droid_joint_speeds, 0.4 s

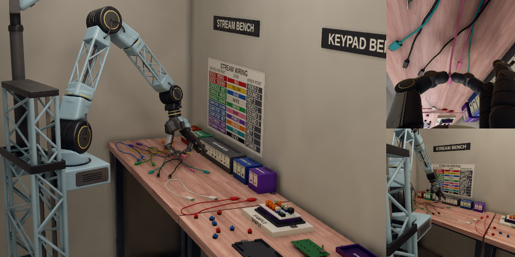R joints -32 26 -26 119 -6 36 19, 619 25 79, 6 -25 -97, 99 -9 8, 4, tips 0 -16 158, 30 103 173, 0 11 160, -30 103 173. Torso joints 469. Base. Camera -902 -2157 818, 57 79 -23, 81 -59 1

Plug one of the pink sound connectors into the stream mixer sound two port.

[0.12, -0.15, 0.31, 0.00, -0.21, -0.14, -0.81, 1.00, 0.000, 0.012, -0.009, 0.000, 0.000, 0.000, 0.000, -0.018, -0.013, 0.000, -0.005, 0.000, 0.000, 0.000, 0.000, 0.000]
